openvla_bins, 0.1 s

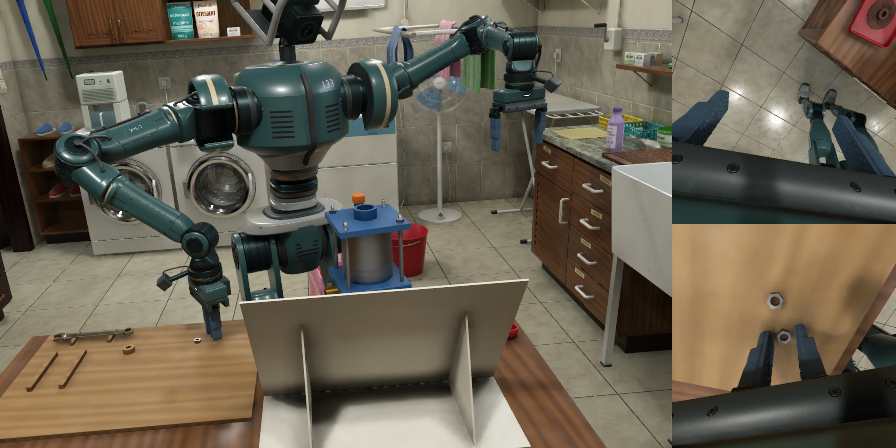R -262 229 1288, 6 94 32, -53 -24 81, 24. L 414 -188 1371, 6 94 33, -91 18 -37, 110. Base. Camera 1463, -6 -94 -33

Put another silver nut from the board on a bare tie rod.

128 128 128 128 127 128 0 128 128 128 128 128 128 255 128 128 128
